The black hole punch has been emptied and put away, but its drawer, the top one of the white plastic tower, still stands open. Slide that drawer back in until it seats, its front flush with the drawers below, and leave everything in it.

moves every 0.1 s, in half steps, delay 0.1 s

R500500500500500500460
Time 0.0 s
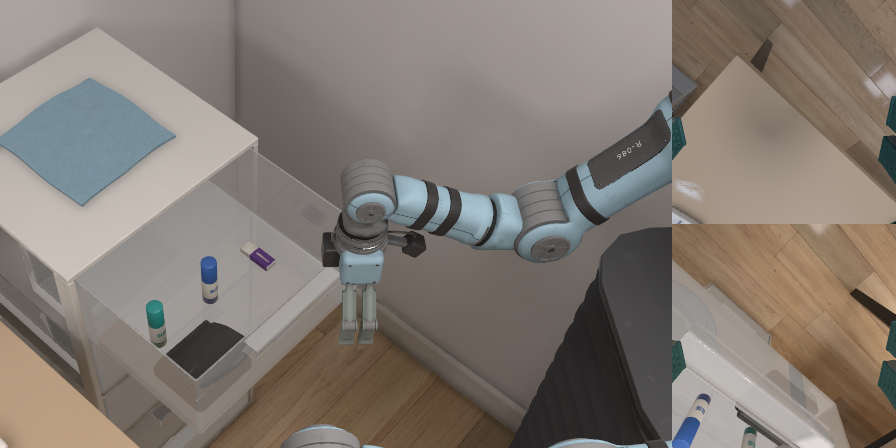C550 R523761435500600500509500400120e581720441 L508722327500600500509500400120e565683333

R499498499499500504460
R497494497499500513460
R494492497499502521460
R491490495499502527460
R491488495498502531460
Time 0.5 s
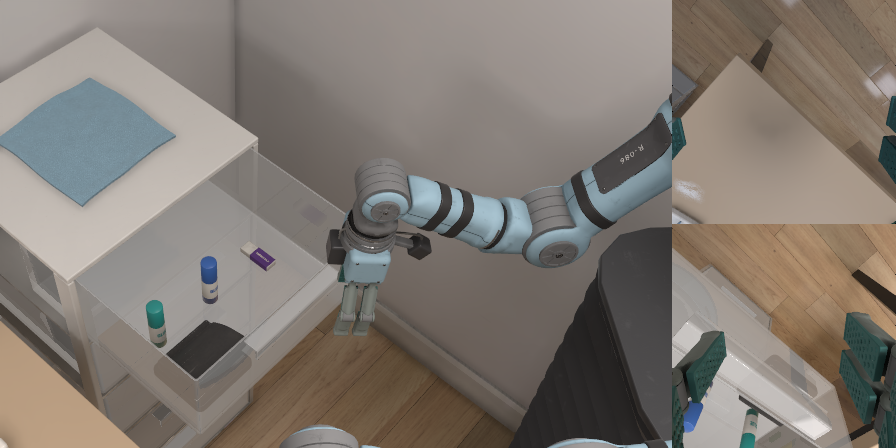C550 R522760434486599499508500400058e586724440 L508722327500600500509500400120e565683333

R490486496498502531460
R489486495498502531460
R489486495498502534472
R489486495498502534500
R491486495498502534500
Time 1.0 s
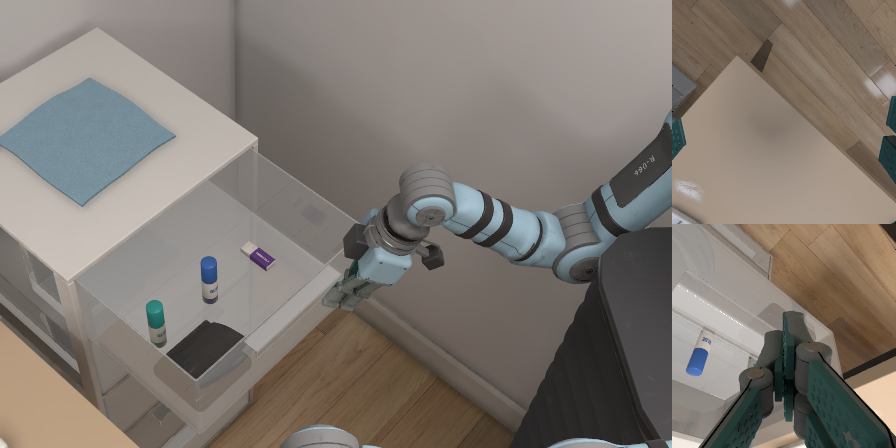C550 R519756433457590498506500400000e597730439 L508722327500600500509500400120e565683333

R491486495498502534500
R491486495498502534500
R491488495498502528500
R494490497499502521500
R496494499499502513500
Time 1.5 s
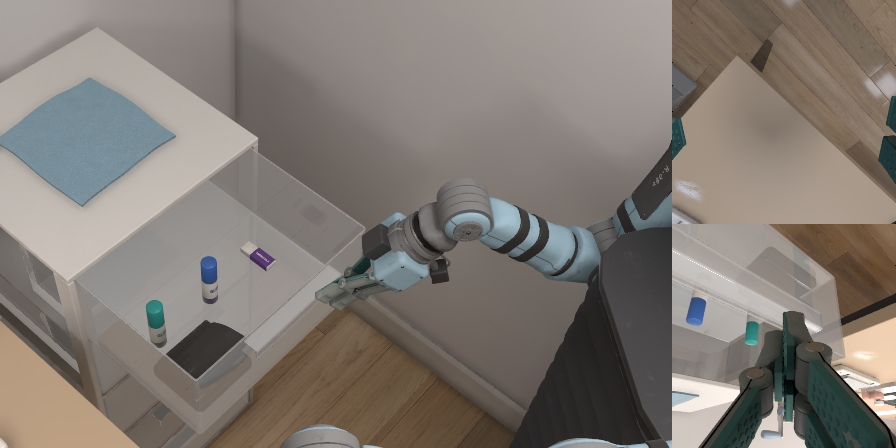C550 R517753432436577497505500400000e607733437 L508722327500600500509500400120e565683333

hold
hold
hold
R501504501 L500504500
R501518501e500518500 L500516500e500518500
R500534500e500536500 L501534501e500536500
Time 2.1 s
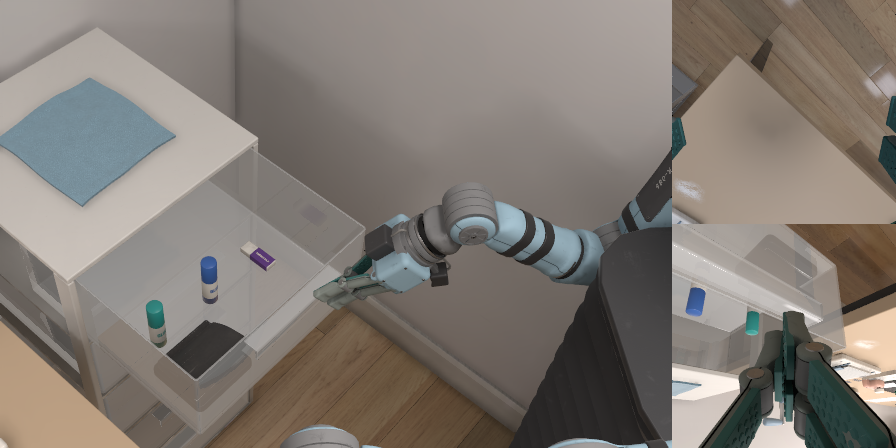C550 R516753432433574497504500400000e610734437 L508723327500600500509500400120e566684333

R500548500e501548499 L500550500e500550500
R500552500e503546500 L499554499e501550499
R500550500e503544500 L500548500e500546500
R500540500e500542500 L500538500e500542500
R500538500e499542499 L500536500e500540500
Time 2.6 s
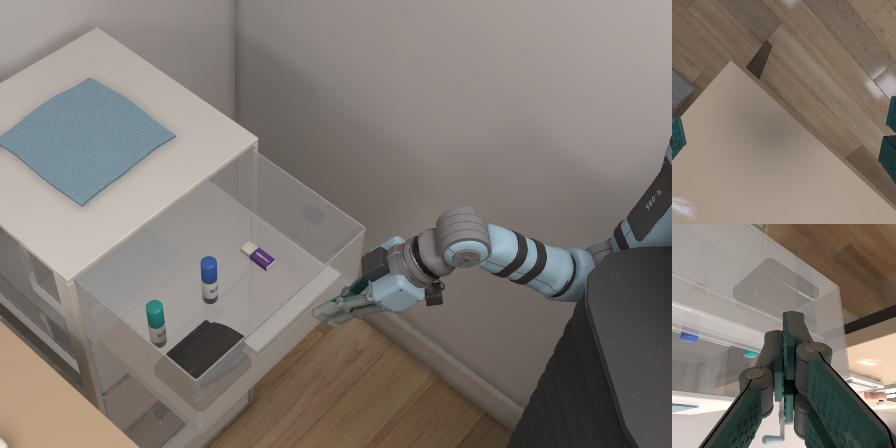C550 R516766432433574497504500400000e610747437 L508736327500600500509500400120e566697333

R503540500e500542500 L500538500e500542500
R501534499e499542499 L500532500e500538500
R500520500e496530499 L500520500e499526499
hold
hold
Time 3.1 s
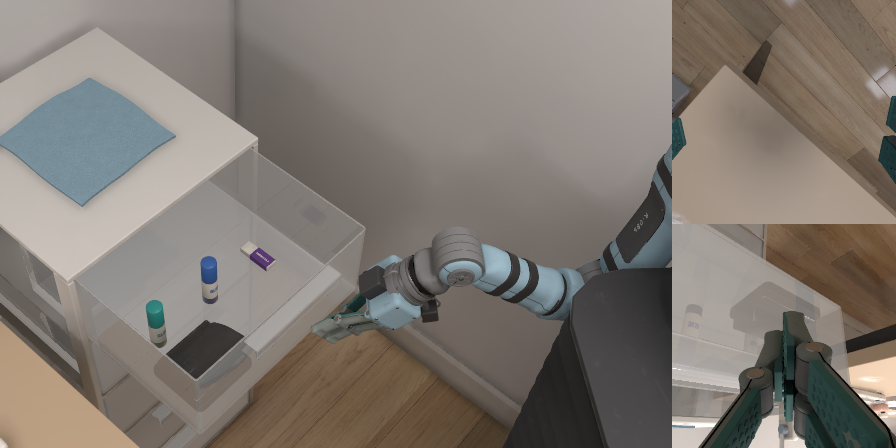C550 R516774432433574497504500400000e610755437 L508744327500600500509500400120e565704333

L503500500
hold
hold
R496500504
R487500510
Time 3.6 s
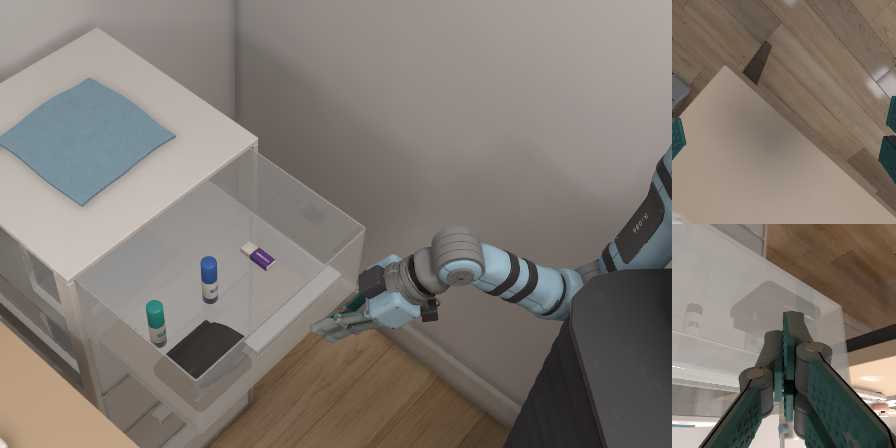C550 R516774432433574497504500400000e609755438 L508743327500600500509500400120e565704333

R481500515
R478500517
R479500519501500501500
R479498519
R474498525500504503500
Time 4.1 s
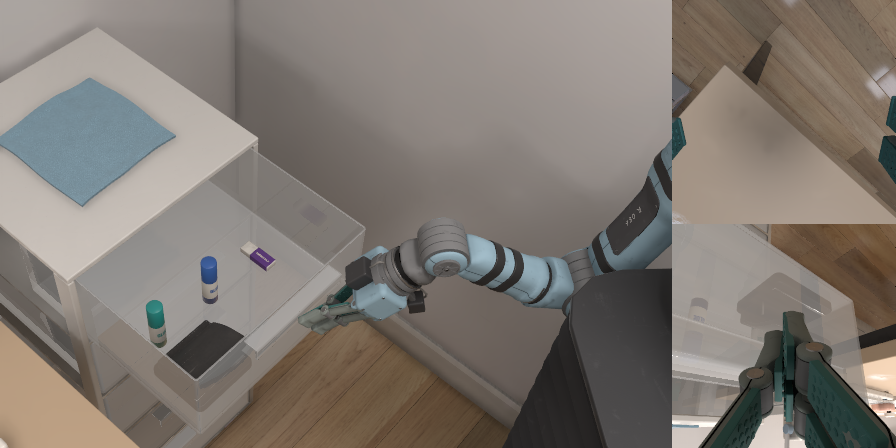C550 R511774436433574497504500400000e604754443 L508743327500600500509500400120e566704333

R464500532502506504500
R450500541502508504500
R439500549500510506500
R432500557500512508500
R428500561500514508500
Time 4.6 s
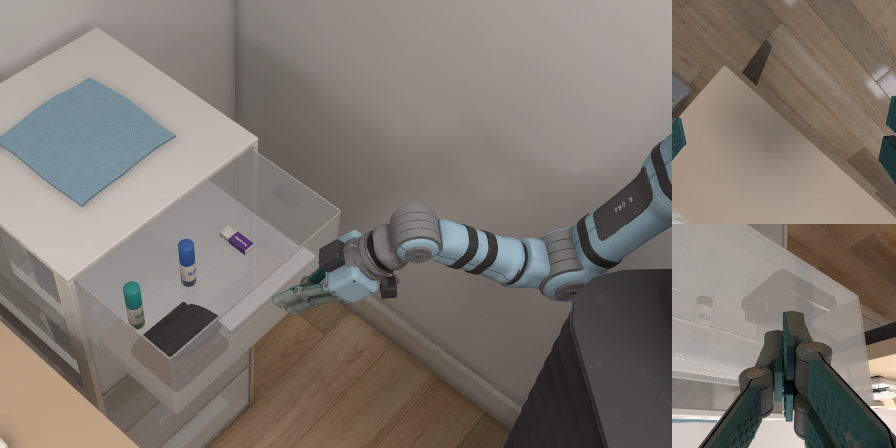C550 R499774446431572502498500400000e594750451 L509743327500600500509500400120e566704333

R428500561502514507500
R429498560502512507500
R429498560503512508500
R431498558502512510500
R435498554500512508500
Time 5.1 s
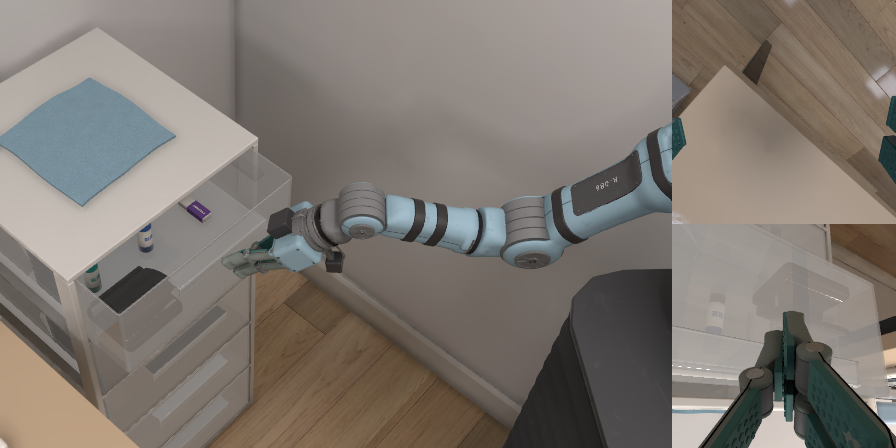C550 R481774460427568510488501401000e582742455 L509743327500600500509500400120e566704333

R444498546500510506500
R457498536502506504500
R471498525
R482498516501502501500
hold
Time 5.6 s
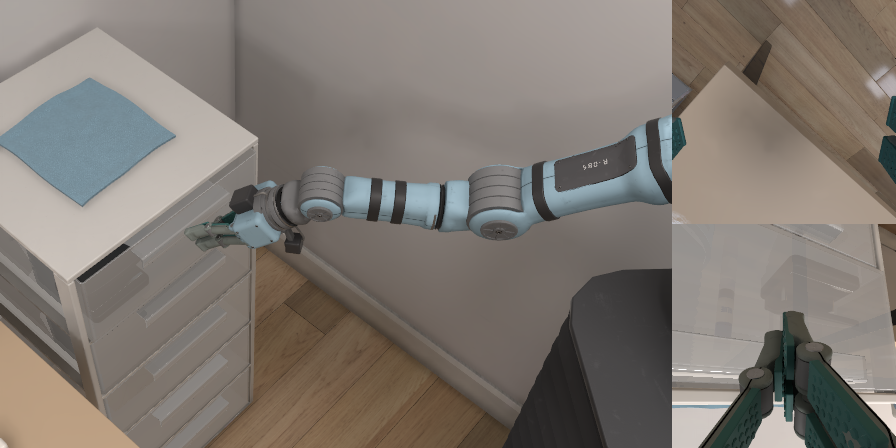C550 R467774471425565515481500402000e569728457 L508744327500600500509500400120e566704333

hold
hold
R499500501
R496500504
R493500507
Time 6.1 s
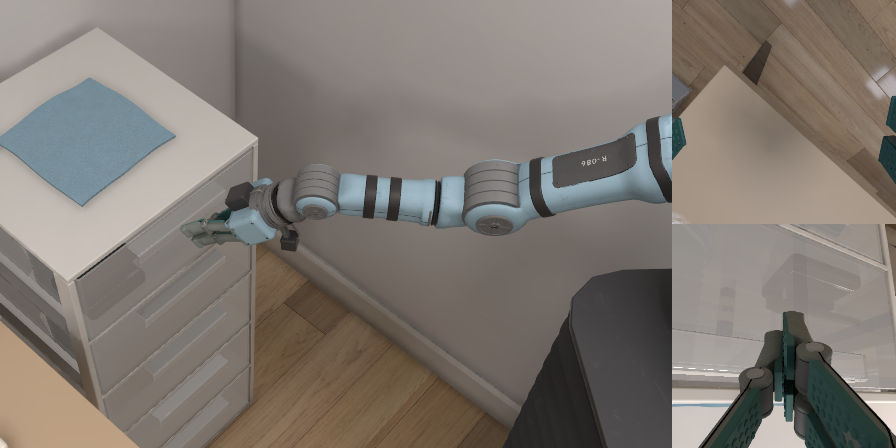C550 R466774472425564516480501402000e568728457 L508744327500600500509500400120e566704333

R493500507
R493500507
R489500509
R497504503500500500500
R497502503
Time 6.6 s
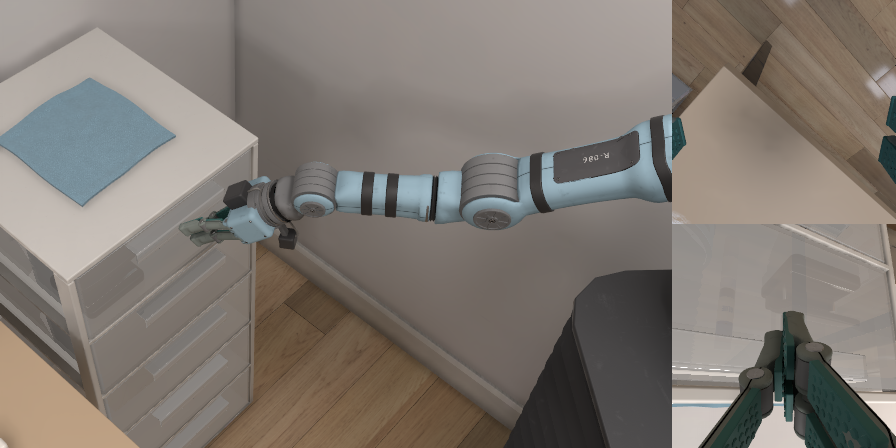C550 R466774472425565515480501402000e566724457 L509743327500600500509500400120e566704333

hold
hold
hold
hold
R510494493499502501540
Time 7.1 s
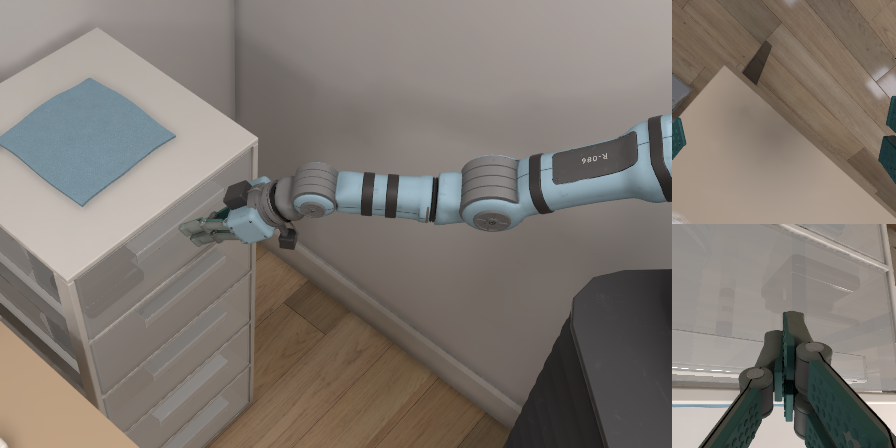C550 R466774472425565515481501402000e567726457 L509743327500600500509500400120e565704333

R526488481499502501540
R549484466500500500540
R563478458500500500540
R567478453500500500540
R561480456500500500540
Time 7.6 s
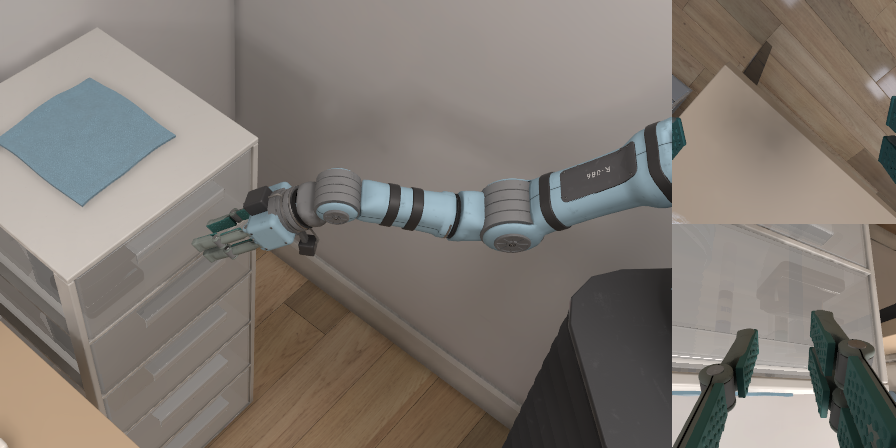C550 R475770466425564516480500402045e578738456 L508744327500600500509500400120e565704333

R546486466500500500540
R531492477499500499540
R514498488499500499523
hold
R501500499
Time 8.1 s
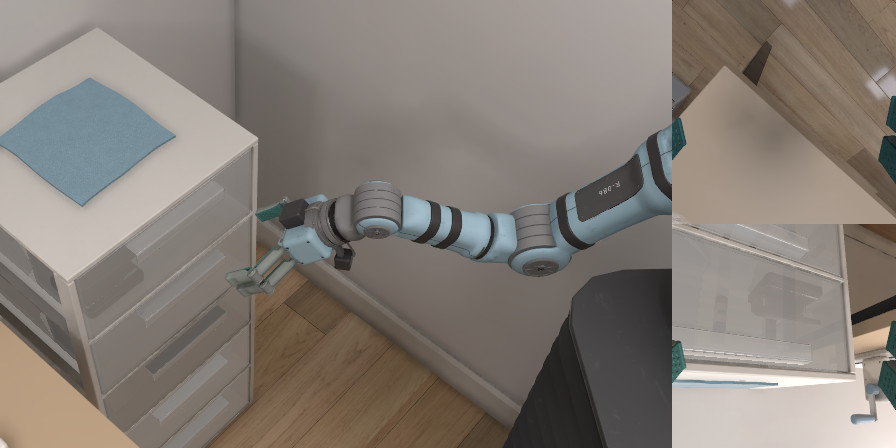C550 R486766459425564515480500402120e587745453 L508744327500600500509500400120e565704333

hold
hold
hold
hold
hold
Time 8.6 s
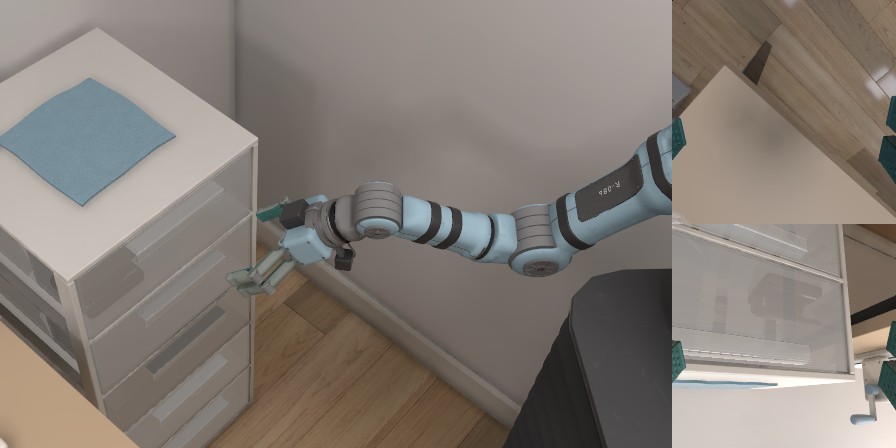C550 R486766459425564515480500402120e587745453 L508744327500600500509500400120e566704333

hold
hold
hold
hold
hold
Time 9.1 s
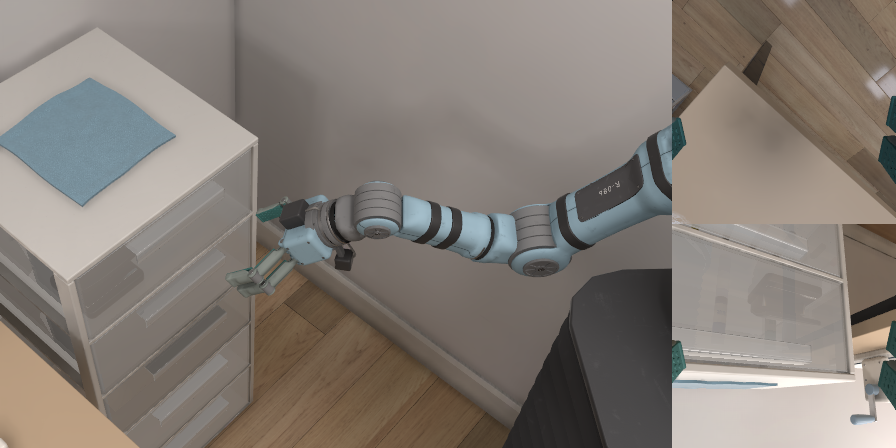C550 R486766459425564515480500402120e587745453 L508744327500600500509500400120e566704333

done
